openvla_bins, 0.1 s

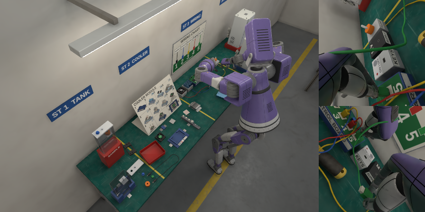R 606 -359 2025, 20 34 92, -85 -40 33, 4, tips 15 33 124, 16 59 126, 7 45 63, -10 43 57. L 420 -355 2057, -41 39 82, -45 70 -56, 0, tips 12 -41 126, 17 -48 125, 7 -45 63, -10 -42 56. Base. Camera 1454, -1 -63 -78

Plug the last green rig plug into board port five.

128 128 128 128 128 128 0 128 128 128 128 128 128 128 128 128 128 128 128 128 129 127 128 128 128 0 128 128 128 128 128 128 128 128 128 128 128 128 128 128 128
